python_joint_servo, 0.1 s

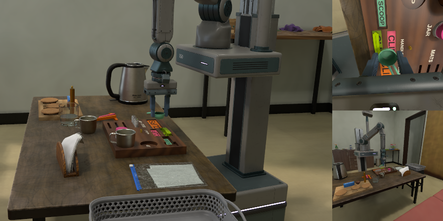R joints -30 53 0 127 28 0 -81, 373 180 104, 0 -1 -100, 99 -12 0, 39. Torso joints 438. Base. Camera 985 1555 512, -41 -88 -26, -91 41 4
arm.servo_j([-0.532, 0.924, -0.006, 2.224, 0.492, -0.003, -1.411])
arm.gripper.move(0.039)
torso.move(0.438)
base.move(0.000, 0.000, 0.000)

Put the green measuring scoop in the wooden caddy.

arm.servo_j([-0.710, 0.984, -0.057, 2.091, 0.617, 0.078, -1.246])
arm.gripper.move(0.034)
